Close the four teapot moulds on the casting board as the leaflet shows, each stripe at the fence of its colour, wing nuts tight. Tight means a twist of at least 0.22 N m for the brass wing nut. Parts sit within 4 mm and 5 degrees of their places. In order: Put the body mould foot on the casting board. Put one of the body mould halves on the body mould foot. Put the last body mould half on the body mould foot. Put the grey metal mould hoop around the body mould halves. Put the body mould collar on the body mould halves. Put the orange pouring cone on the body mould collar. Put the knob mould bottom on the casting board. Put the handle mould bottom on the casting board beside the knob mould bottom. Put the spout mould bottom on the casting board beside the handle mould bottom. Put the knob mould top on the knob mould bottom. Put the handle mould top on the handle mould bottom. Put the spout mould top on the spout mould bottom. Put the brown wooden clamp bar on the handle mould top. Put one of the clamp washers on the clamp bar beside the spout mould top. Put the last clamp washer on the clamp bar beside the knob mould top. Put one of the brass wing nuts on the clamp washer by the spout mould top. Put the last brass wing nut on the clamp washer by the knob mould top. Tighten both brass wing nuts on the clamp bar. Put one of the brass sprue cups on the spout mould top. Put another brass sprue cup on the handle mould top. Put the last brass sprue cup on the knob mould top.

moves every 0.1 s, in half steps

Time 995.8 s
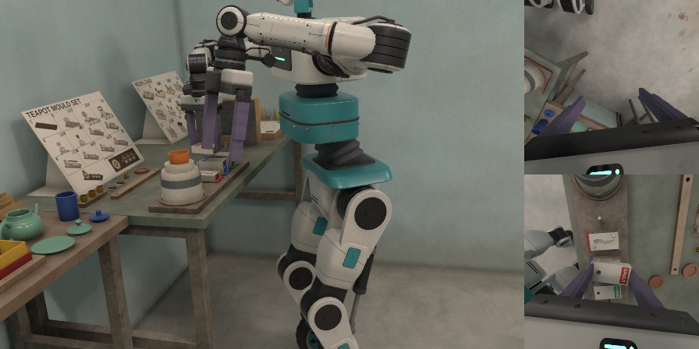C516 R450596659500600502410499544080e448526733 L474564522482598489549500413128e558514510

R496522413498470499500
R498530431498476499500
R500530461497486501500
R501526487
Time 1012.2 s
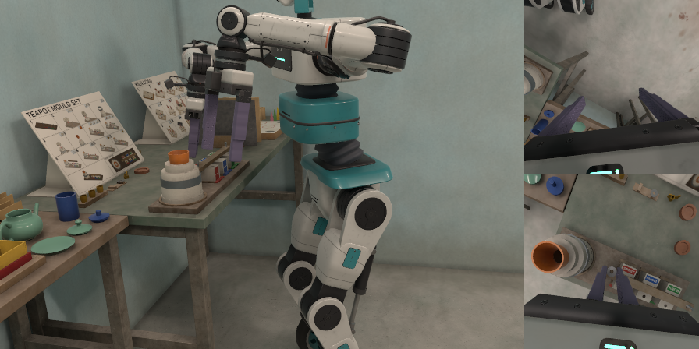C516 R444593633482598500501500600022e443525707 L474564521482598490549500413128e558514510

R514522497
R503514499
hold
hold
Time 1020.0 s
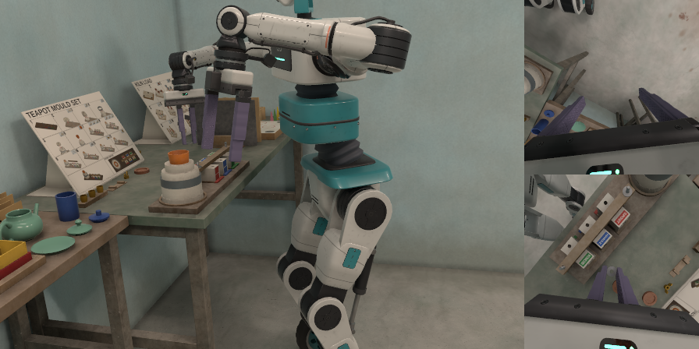C516 R437594681505599484407499463022e465526759 L474564521482598490549500413128e558514510

R594492535501410498500
R593492537501412498500
R590494538501414496500
R579498534501420496500
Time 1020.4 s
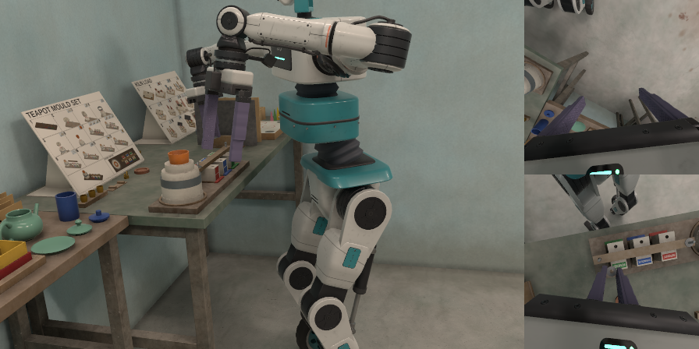C516 R456592689514599491449499414022e472525765 L474564521482598490549500413128e558514510

R567506527501434498500
R540516517501460498500
R516522508501484498500
R504516501501496498500
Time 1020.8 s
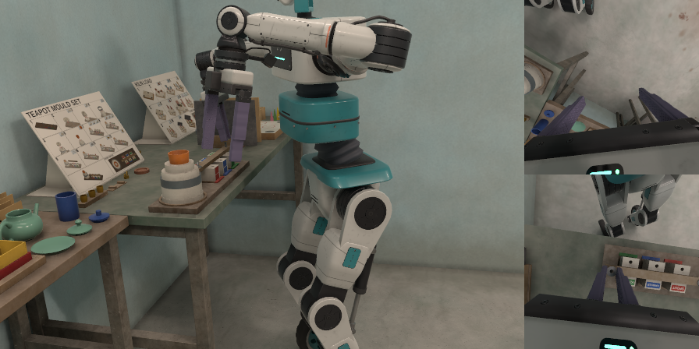C516 R464596693517598495473500404022e475525767 L474564521482598490549500413128e558514510

hold
hold
hold
R497504501
R496510500
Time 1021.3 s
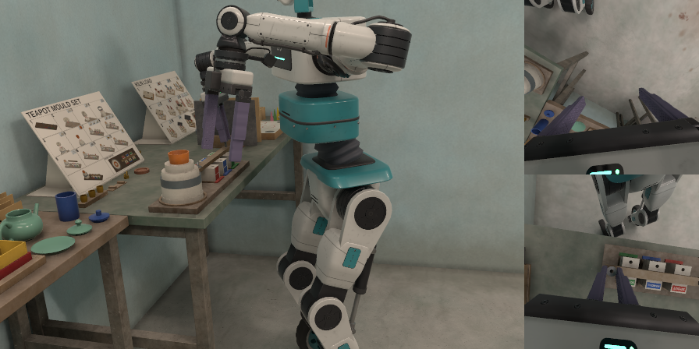C516 R463596693517598495473500404022e475526767 L474564521482598490549500413128e558514510

R496514500
R498518499
R500516500
R500512500
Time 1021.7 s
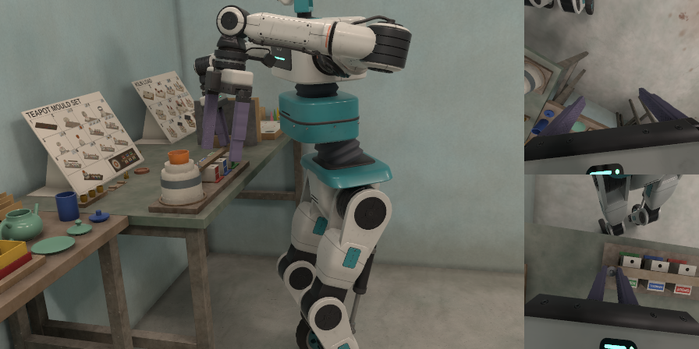C516 R463600693517598495473500404022e475527767 L474564521482598490549500413128e558514510

R500506500
hold
hold
R500500500500500500511
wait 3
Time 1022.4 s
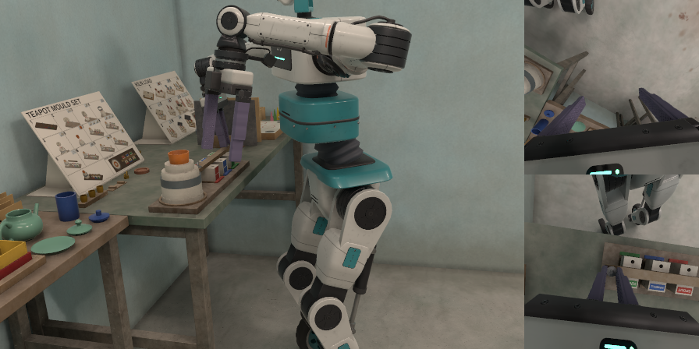C516 R463600693517598495473500404021e475527767 L474564521482598490549500413128e558514510

hold
hold
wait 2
R500490500
R496478500
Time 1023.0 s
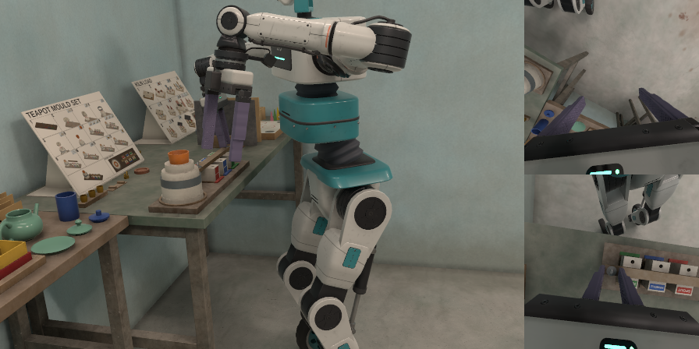C516 R463600693517598495473500404032e475527767 L474564521482598490549500413128e558514510

R486466497499506502500
R468462494501514503500
R438474487501526503500e478488485
R413494482502538505500e466492472
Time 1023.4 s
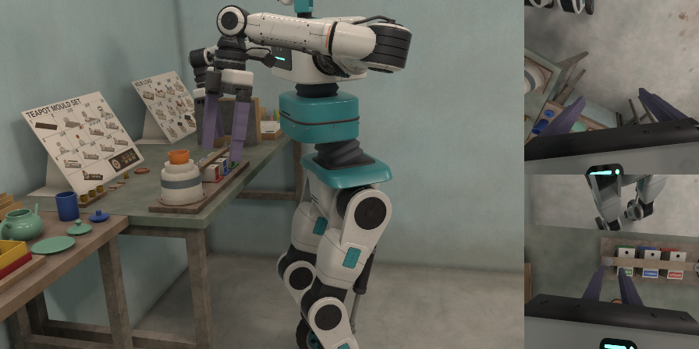C516 R455593691514599494462500407032e472525765 L474564521482598490549500413128e558514510

R401506480502544505500e461500466
R398510481502544505500e463504467
R396512482504544506500e462504464
R396512482504546506500e458504454
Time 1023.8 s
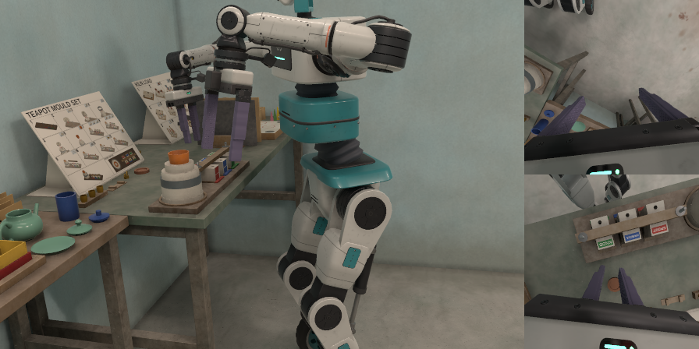C516 R433595687509599493434501425032e464525757 L474564522482598489549500413128e558514510

R396512480504546506500e461504455
R396512480504544506500
R396512482506544507500
R396512482506544507500
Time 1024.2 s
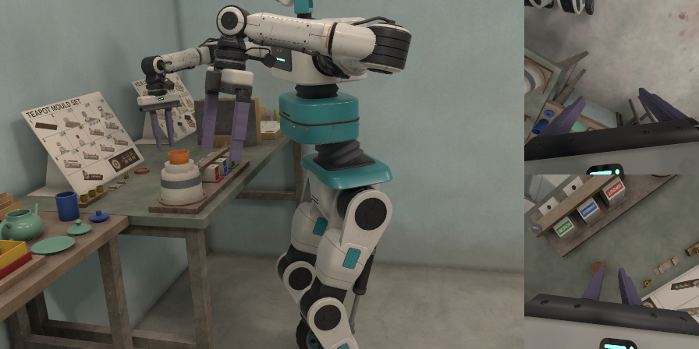C516 R411597683504600494413501451032e455526746 L474564522482598490549500413128e558514510

R398512483506544507500
R398512483507546505500
R399516483505544504500
R406522484505540504500
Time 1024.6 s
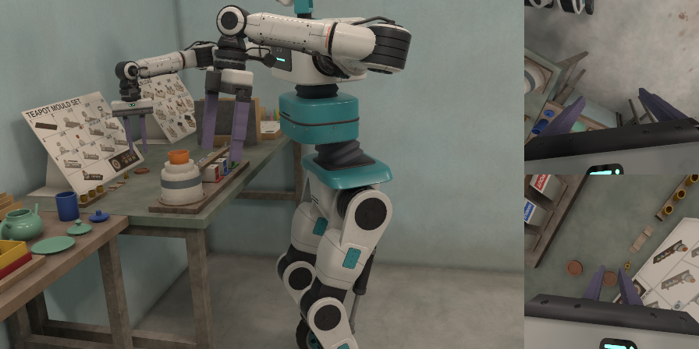C516 R389600679501600498401501483032e446527728 L474564521482598489549500413128e557514510

R431536489505530504500
R462550494503516503500
R484546498501506503500
R494534500501502503500
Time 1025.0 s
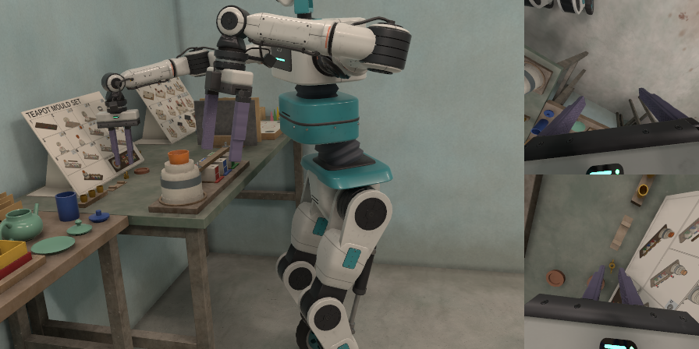C516 R379608677501600500400501498032e444532714 L474564521482598489549500413128e557514510

R497518501
R500506500
hold
hold
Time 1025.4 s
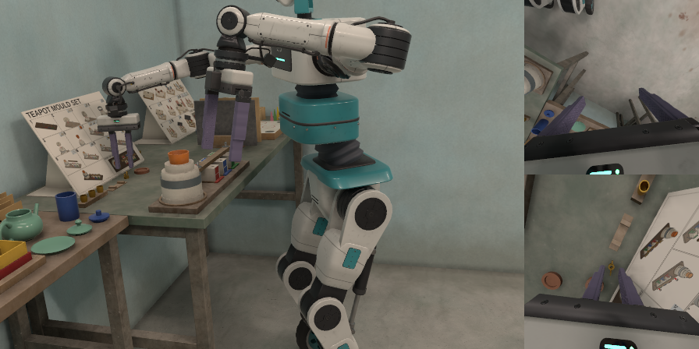C516 R379611677500600500400500498032e444533714 L474564521482598490549500413128e557514510

R500508500500498500500
R501518498
R501530498
R500536500
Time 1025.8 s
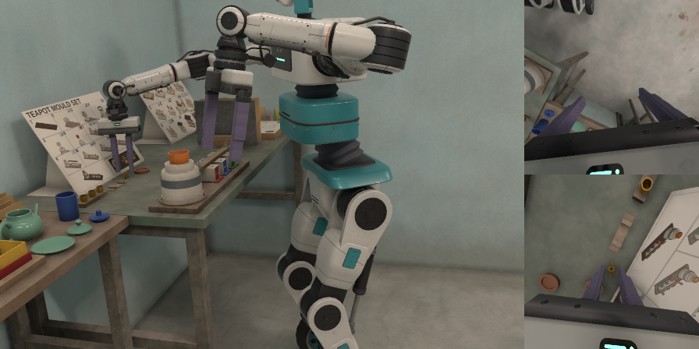C516 R379614677500600500400500497032e444534713 L474564521482598490549500413128e558514510

R502532501
R500522500
R500512500
hold
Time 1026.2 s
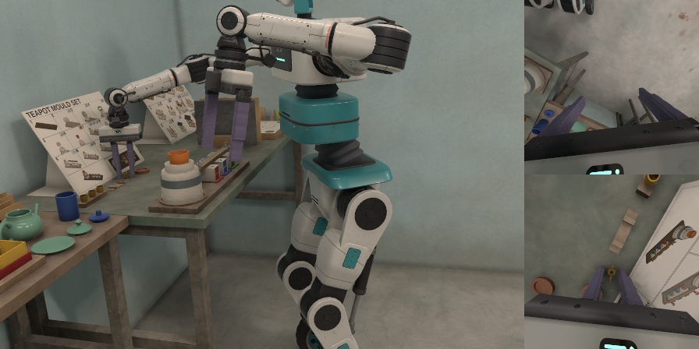C516 R379619677500600500400500497032e444537712 L474564521482598490549500413128e558514510

hold
R500498500500500500468
hold
hold
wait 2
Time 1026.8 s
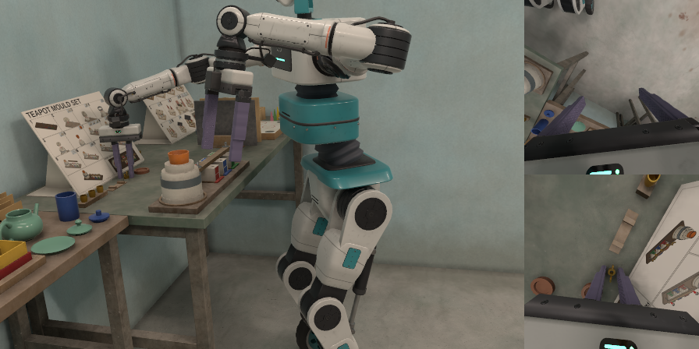C516 R379619677500600500400500497016e444537712 L474564521482598490549500413128e558514510

hold
hold
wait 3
R500488500
R500472500
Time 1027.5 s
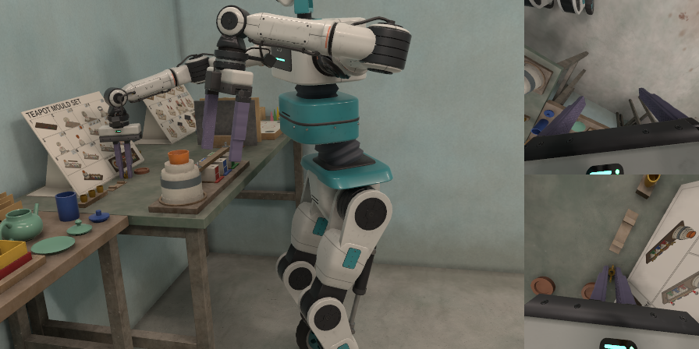C516 R379618677500600500400500497016e444536712 L474564521482598490549500413128e558514510

R501448498500498500500
R508430495500492500500
R528424483500470500500
R549432467501446498500
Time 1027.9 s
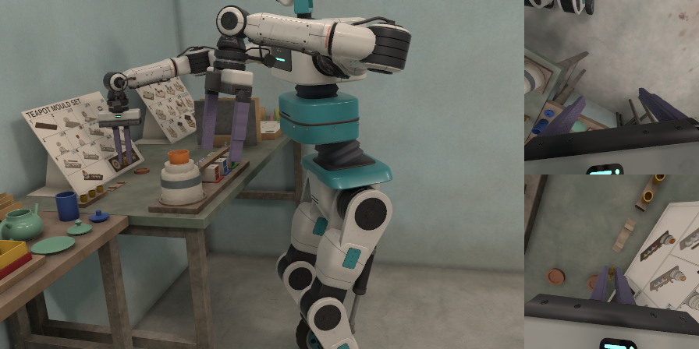C516 R382605675499600500401499487016e444530718 L474564521482598490549500413128e557514510

R566456456501428498500
R577478450501416498500
R579488449501412498500
R580488447501412498500e503488510
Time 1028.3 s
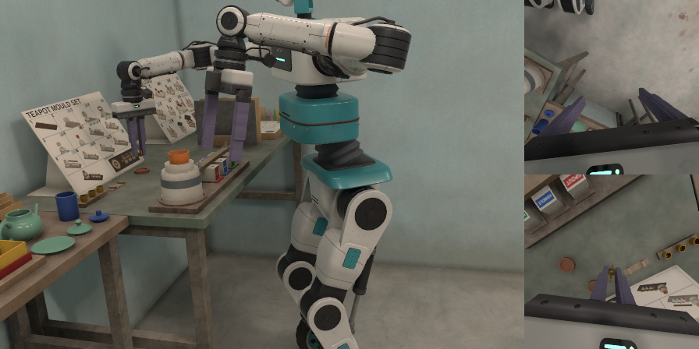C516 R397598665499600500425499433016e445526723 L474564521482598490549500413128e557514510

R581490445501412498500
R581490445501412498500
R580490447500412496500
R580488447499412497500
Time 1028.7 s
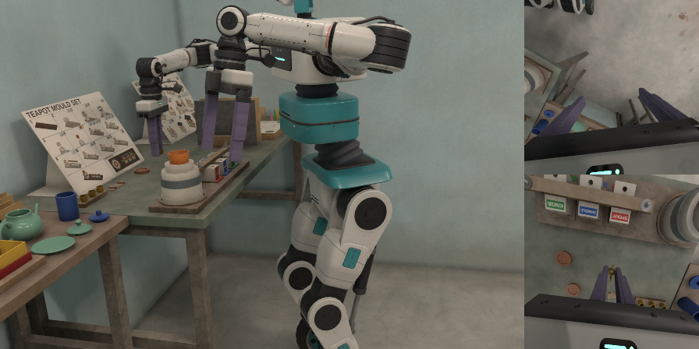C516 R415595653499600500483500401016e445525722 L474564521482598490549500413128e558514510

R580488447501412498500
R580488447501414498500
R579490449501414498500
R577490448500414500500
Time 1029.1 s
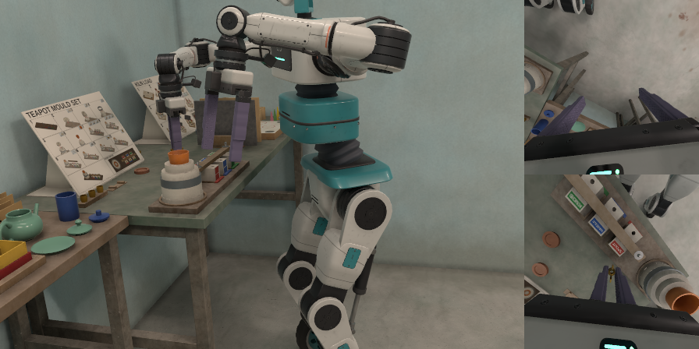C516 R432593642500600500547500412016e443524716 L474564521482598490549500413128e558514510

R574494451500418500500
R566500456501428498500
R542510473501454498500
R517516489499480497500
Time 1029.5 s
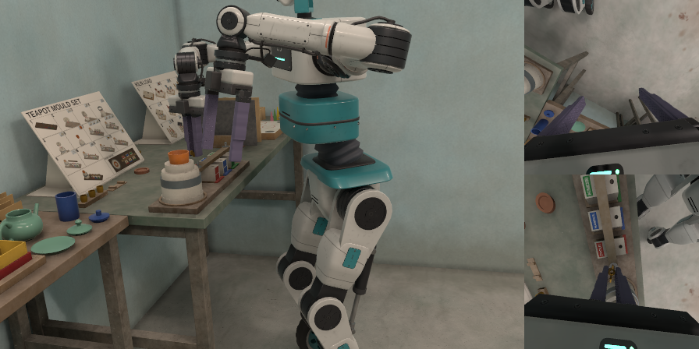C516 R445593633500600501584501447016e443524708 L474564521482598490549500413128e558514510

R505512498498494499500
hold
hold
hold
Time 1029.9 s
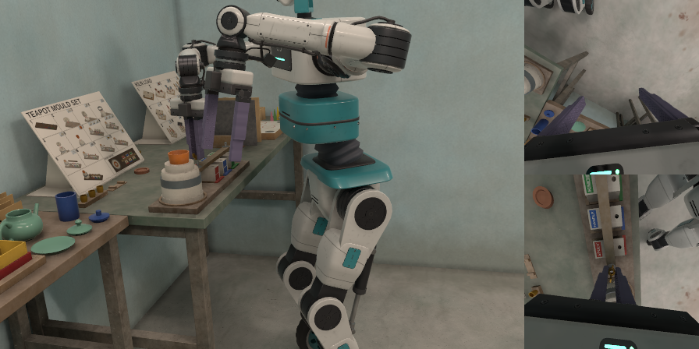C516 R446594633500600500586500449016e443525708 L474564521482598490549500413128e558514510

R498504499
R498510499
R498516499
R498518499
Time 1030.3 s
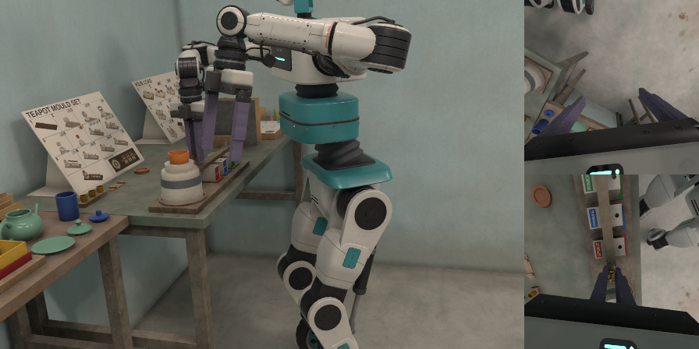C516 R446596633500600500586500449016e443526708 L474564521482598490549500413128e558514510

R500518500
R500518500
hold
R498502499
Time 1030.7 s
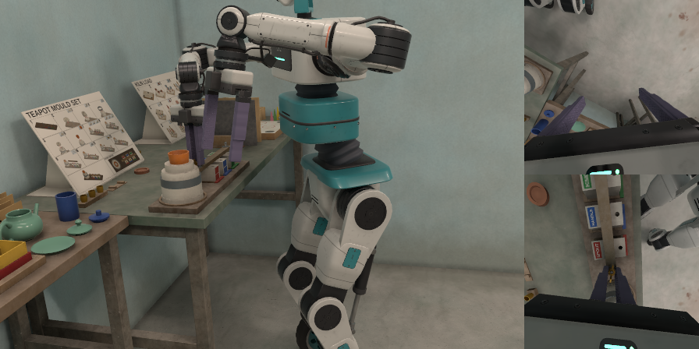C516 R446599633500600500586500449016e443527708 L474564521482598490549500413128e558514510

hold
hold
R498502499500500500511
hold
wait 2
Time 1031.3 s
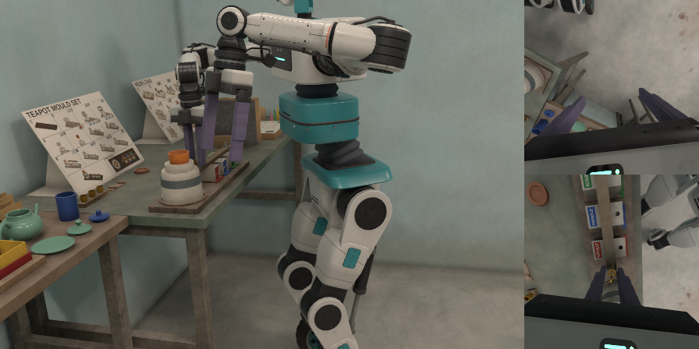C516 R446599633500600500586500449027e443527707 L474564521482598490549500413128e558514510

hold
hold
R500488500
R499474502500502500504
R492460514500514500500
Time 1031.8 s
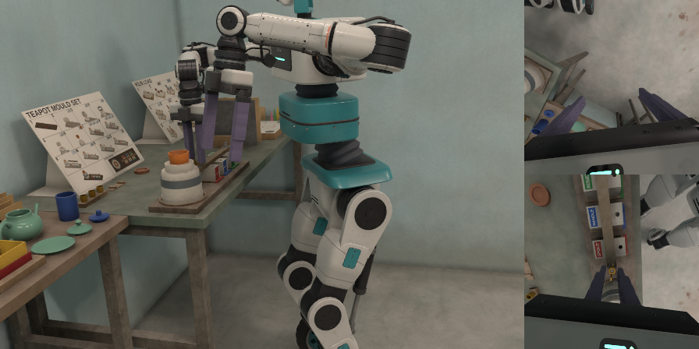C516 R446597633500600500586500448027e443526708 L474564521482598490549500413128e558514510

R484456530501528498500e501472526
R467470554503552497500e504478551
R454490577504576495500e509492567
R450502588504586495500
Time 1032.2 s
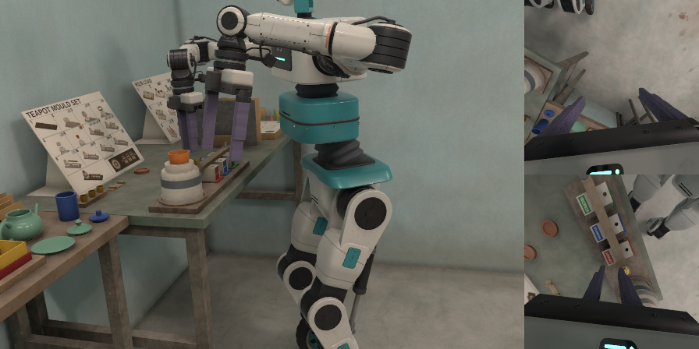C516 R439590644502600501560499420031e444522718 L474564521482598490549500413128e558514510

R449504590504586495500
R450504588502586494500
R449504585502588494500
R447504585500588494500
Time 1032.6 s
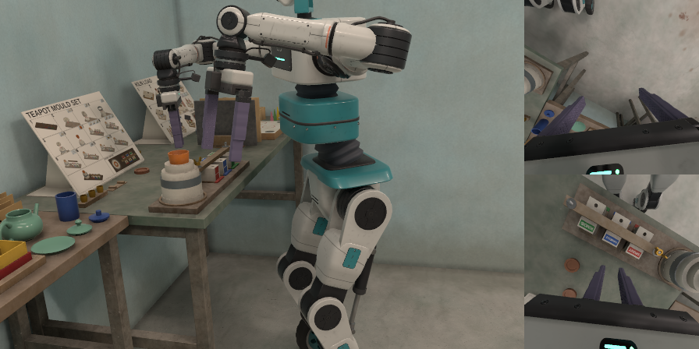C516 R428591663507600500498500400031e448523734 L474564521482598490549500413128e558514510

R447504585500586496500
R448504587500586496500
R447504585498586495500e531496553
R445504584497586497500
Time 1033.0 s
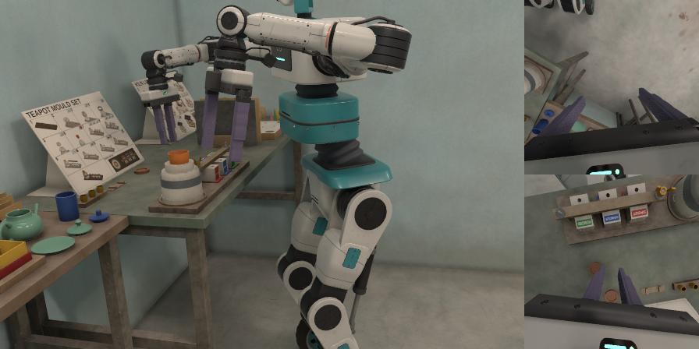C516 R416592682509599493437500422031e455524747 L474564521482598490549500413128e558514510

R445502584497588497500
R446504586496588499500
R442504585496586500500
R442504585496586500500
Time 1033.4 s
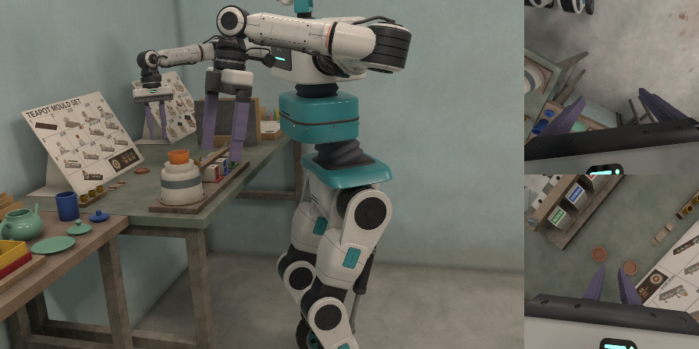C516 R404593700503599485403500478031e462524755 L474564522482598490549500413128e558514510

R442504585496586500500
R441504587496586500500
R441502587495586502500
R441502589496588505500
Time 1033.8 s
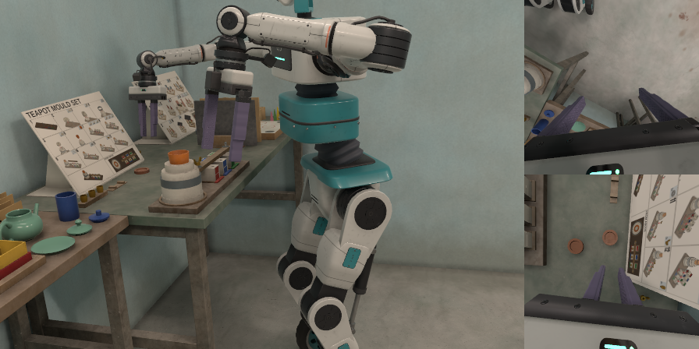C516 R391594719493598482409501542031e466525759 L474564521482598490549500413128e558514510

R443504589496588505500e507492509
R442506591496586505500e501492503
R442508591498586506500e496504494
R446524586500584506500e487510489
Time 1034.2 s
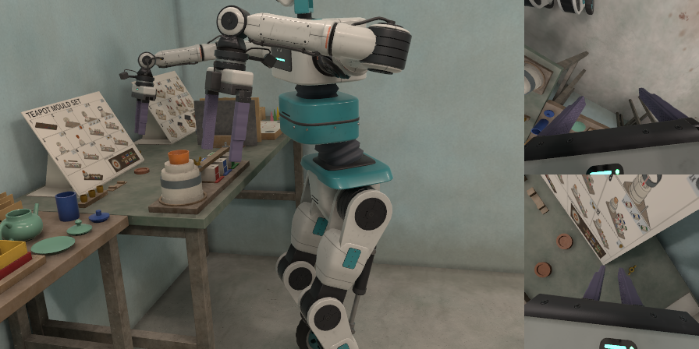C516 R378595739480597489454501589031e466525760 L474564521482598490549500413128e558514510

R451540580500576506500
R464554557500552504500
R480560531501528503500
R492550510502512501500
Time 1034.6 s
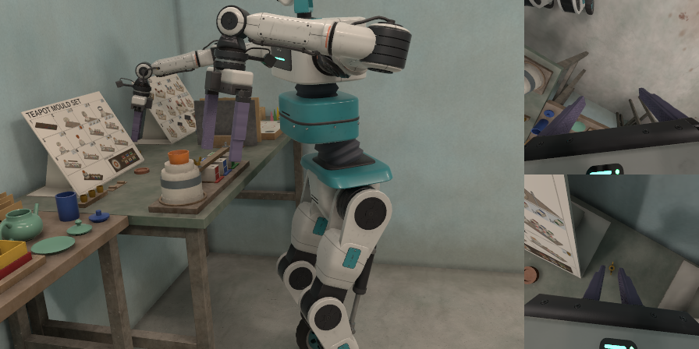C516 R371605752475597498494501600031e462529755 L474564521482598490549500413128e558514510

R497534501
R500518500
R501506498
hold
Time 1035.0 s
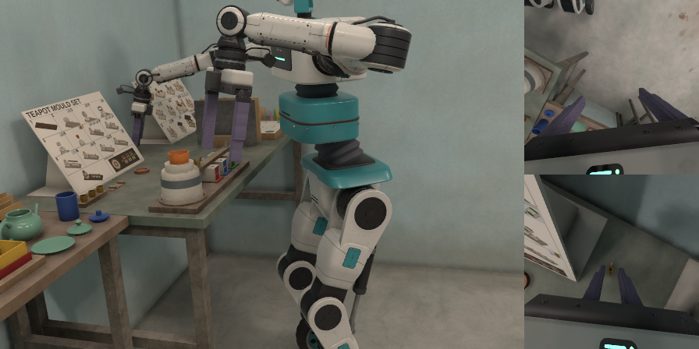C516 R370610752475597499496500600031e461530754 L474564521482598490549500413128e558514510

hold
R499508497499500502500
R499518497
R501528498
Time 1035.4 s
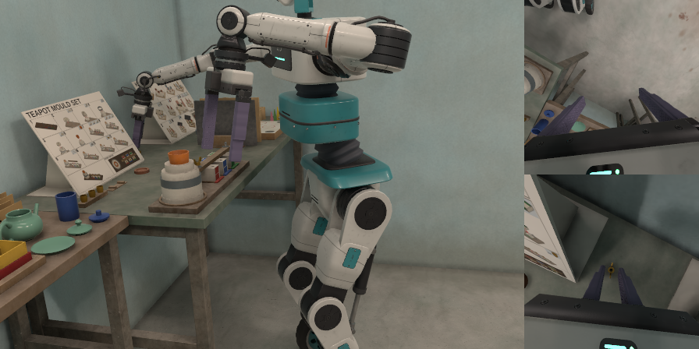C516 R370613752474597499496500600031e461531754 L474564521482598490549500413128e558514510

R501534498
R500530500
R500522500
R500512500
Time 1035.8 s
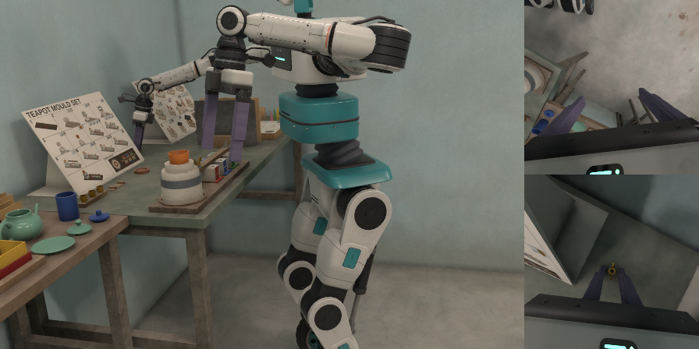C516 R370619751474597498495500600031e461534753 L474564521482598490549500413128e558514510

hold
hold
R500498500502500501469
hold
hold
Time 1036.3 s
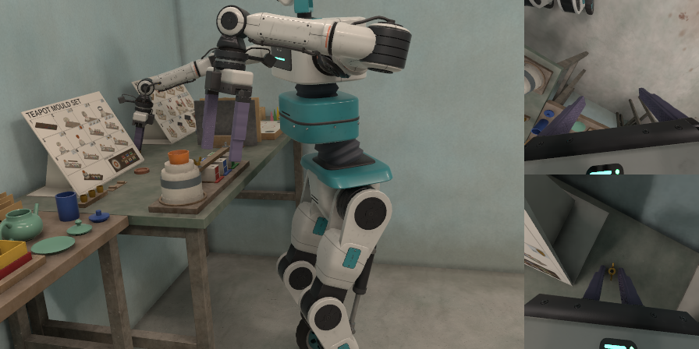C516 R370619752474596499496499600031e461534753 L474564521482598490549500413128e558514510

hold
hold
hold
hold
hold
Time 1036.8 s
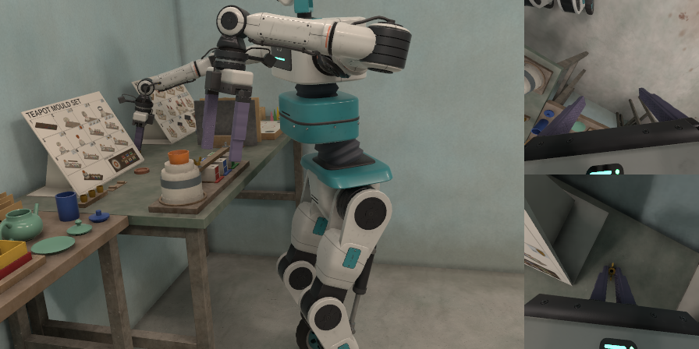C516 R370619752474596499496500600016e461534753 L474564521482598490549500413128e558514510

R500490500
R500476500
R500452500
R500432500
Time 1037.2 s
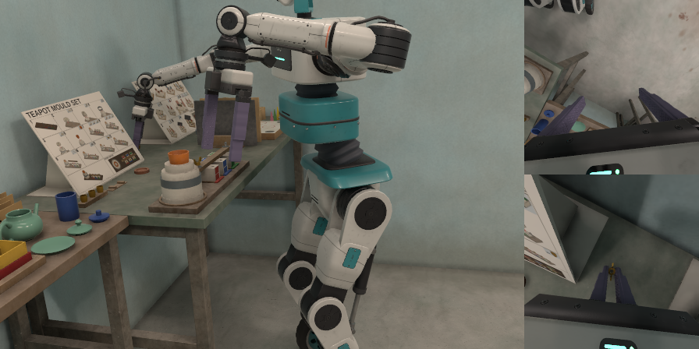C516 R370611752473596499496499600016e462532754 L474564521482598490549500413128e558514510

R500414500
R500406500
R501412498
R502424501
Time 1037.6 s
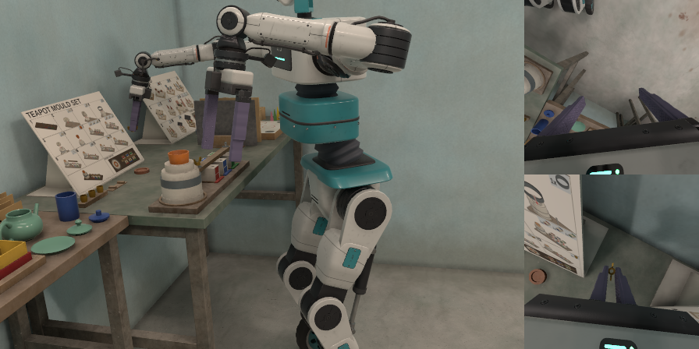C516 R370592752473596499496499600016e463525757 L474564521482598490549500413128e558514510

R500446500
R500466500
R500486500
hold
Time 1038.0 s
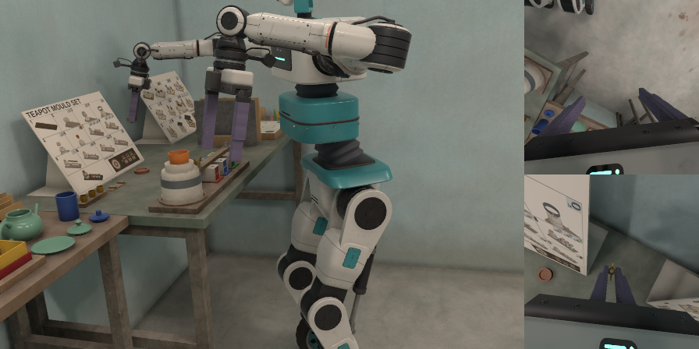C516 R371585752474596499496500600016e463522757 L474564521482598490549500413128e558514510

hold
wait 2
B500500497
B500500489
R500500500 B500500477
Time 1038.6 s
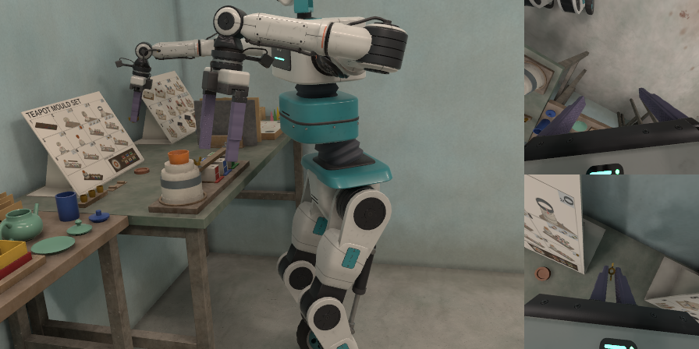C516 R373586755474596500498499600016e465522758 L471564523481598490547500412128e556514510

R501500503 L499500502 B500500464
B500500453
R501500503 L497500501 B500500444
L497500501 B500500436
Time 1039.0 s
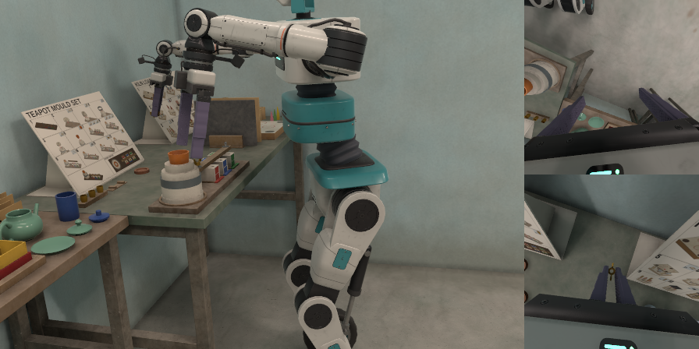C516 R391585781474596504513499599016e481522769 L453564536480598493533500406128e537514510

R501500503 B500500430
B500500426
B500500423
B500500423
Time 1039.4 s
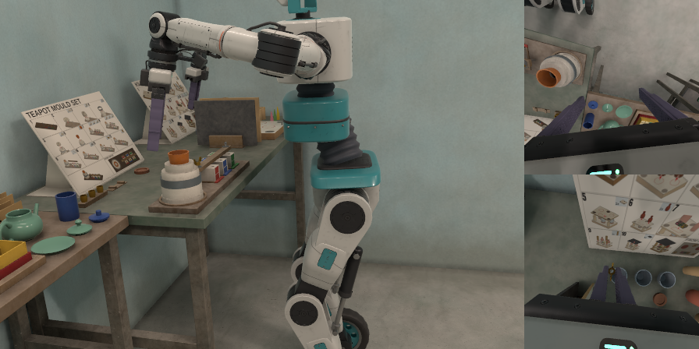C516 R425586813475596510535500594016e509522780 L430564561479598498510500401128e506514516

B500500426
B500500430
B500500436
B500500444
